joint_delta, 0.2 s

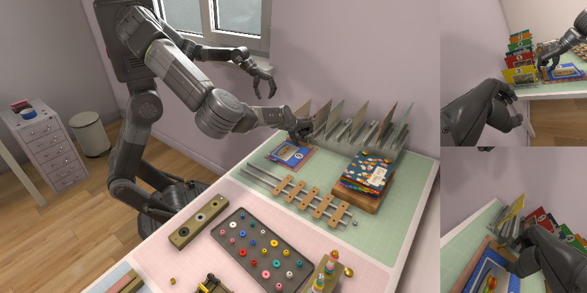R joints 38 54 -69 84 31 -18 25, 523 -302 34, 28 -5 -96, 85 48 22, 18, tips 15 24 125, 15 70 126, 6 43 74, -10 40 66, -22 39 60. L joints 41 21 -58 86 52 -44 16, 491 -41 116, -6 -37 -93, -80 58 -18, 31, tips 15 -24 124, 21 -70 125, 4 -69 125, -12 -70 122, -28 -72 109. Torso joints 393. Base. Camera 1 -998 644, 21 77 -60, 95 -31 -7

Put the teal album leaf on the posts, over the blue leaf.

R505505498507505496499499t501501500i500498499m500500499r500500500l500500499 Li500500500m500500500l500500500 B500500500
